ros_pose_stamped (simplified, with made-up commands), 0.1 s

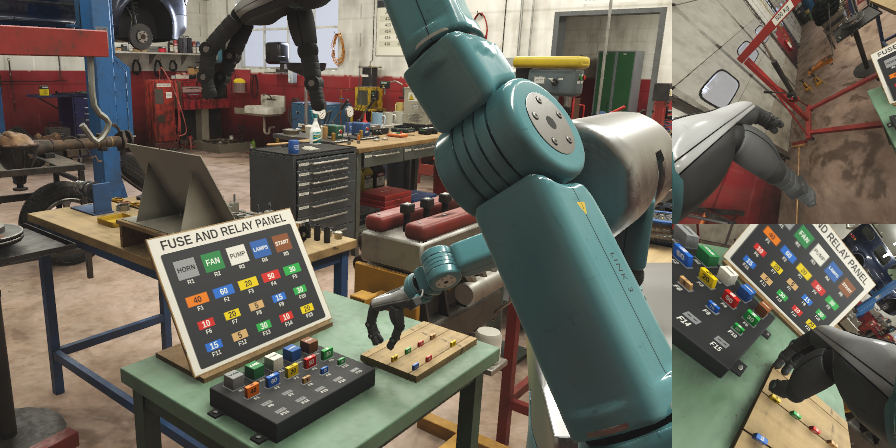R 373 -575 72, 6 -3 -100, 87 -50 7, 17, tips 15 31 124, 24 63 125, 6 63 125. L 454 -19 608, 10 0 -100, -100 0 -10, 96, tips 15 12 123, 21 -106 124, 4 -106 125. Base. Camera 245 642 639, 19 -95 -25, -98 -20 2
right_pose: {position: {x: 0.3734, y: -0.5752, z: 0.0720}, orientation: {x: 0.865, y: 0.501, z: 0.019, w: 0.029}}
right_gripper: {position: 0.0169}
right_thumb: {thumb_x: 0.0147, thumb_y: 0.0309, thumb_z: 0.1241}
right_index: {index_x: 0.0236, index_y: 0.0626, index_z: 0.1249}
right_middle: {middle_x: 0.0064, middle_y: 0.0629, middle_z: 0.1253}
left_pose: {position: {x: 0.4539, y: -0.0189, z: 0.6083}, orientation: {x: -0.707, y: 0.706, z: -0.034, w: 0.035}}
left_gripper: {position: 0.0960}
left_thumb: {thumb_x: 0.0152, thumb_y: 0.0120, thumb_z: 0.1231}
left_index: {index_x: 0.0212, index_y: -0.1057, index_z: 0.1242}
left_middle: {middle_x: 0.0041, middle_y: -0.1062, middle_z: 0.1253}
base: {forward: 0.0000, left: 0.0000, turn_left: 0.000}

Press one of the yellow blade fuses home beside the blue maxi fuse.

right_pose: {position: {x: 0.3534, y: -0.5977, z: 0.0540}, orientation: {x: 0.865, y: 0.501, z: 0.017, w: 0.029}}
right_gripper: {position: 0.0171}
right_thumb: {thumb_x: 0.0148, thumb_y: 0.0307, thumb_z: 0.1241}
right_index: {index_x: 0.0236, index_y: 0.0627, index_z: 0.1248}
right_middle: {middle_x: 0.0070, middle_y: 0.0633, middle_z: 0.1253}
left_pose: {position: {x: 0.4544, y: -0.0191, z: 0.6081}, orientation: {x: -0.707, y: 0.706, z: -0.034, w: 0.035}}
